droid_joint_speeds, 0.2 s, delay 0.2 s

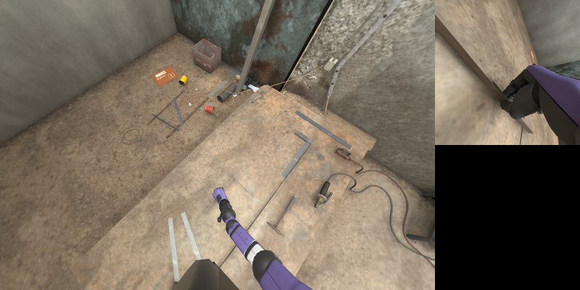R joints 2 -9 46 18 3 -15, 257 -97 19, 0 -41 -91, 100 0 0, 0, tips 13 39 122, 22 54 121, 5 54 122, -8 29 64, -17 31 57. Torso joints 23. Base. Camera 237 -41 1080, 24 -27 -93, -74 -67 0

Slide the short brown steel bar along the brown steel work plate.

[0.02, 0.00, 0.00, -0.01, 0.00, -0.01, 1.00, 0.000, 0.000, 0.000, 0.000, 0.000, 0.000, 0.000, 0.000, 0.000, 0.000, 0.000, 0.000, 0.000, 0.000, 0.000, 0.000, 0.000, 0.000, 0.00]
